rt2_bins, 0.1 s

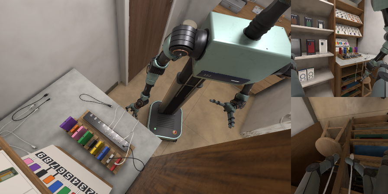R 153 -443 663, 21 -47 -86, 58 77 -28, 55, tips 0 -9 145, 12 104 128, -12 22 146. L 164 170 1047, 56 -80 20, -81 -58 -5, 126, tips 0 96 132, 12 -103 128, -12 -103 128. Base. Camera 544 -367 1848, -44 4 -90, -15 98 12

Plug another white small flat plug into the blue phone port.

0 127 124 129 128 128 128 144 128 128 128 128 128 128 128 128 128 128 128 128 128 128 128 0 128 128 128 128 128 128 128 128 128 128 128 128
